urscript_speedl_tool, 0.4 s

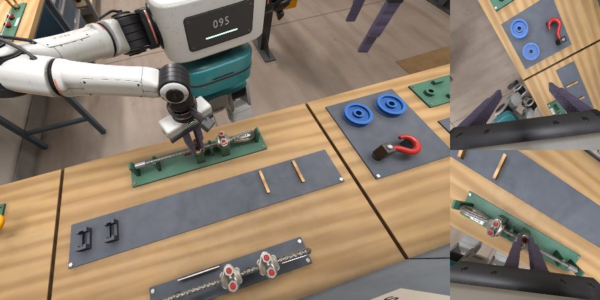R -117 552 319, 0 100 0, -78 0 -63, 18. L 345 346 550, 0 100 0, -6 0 -100, 128. Base. Camera 646, -4 87 48, 100 5 0

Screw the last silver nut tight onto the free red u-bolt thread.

speedl(in_tool([-0.001, 0.000, 0.001, 0.01, 0.00, 2.01]), a=5) # right
rq_move(188) # right
speedl(in_tool([0.000, 0.000, 0.000, 0.00, 0.00, 0.00]), a=5) # left
rq_move(0) # left
set_base([0.000, 0.000, 0.000])
